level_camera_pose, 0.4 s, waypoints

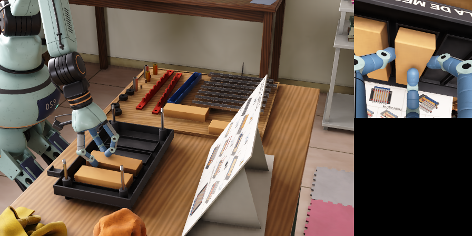R -201 746 1144, 32 93 -16, 59 -6 81, 33, tips 0 -34 146, 17 21 142, -11 6 138. Base. Camera 1585, 0 48 87, 100 1 0
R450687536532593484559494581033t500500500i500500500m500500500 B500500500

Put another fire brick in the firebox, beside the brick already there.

R449688536532593484559494581018t500512496i492487495
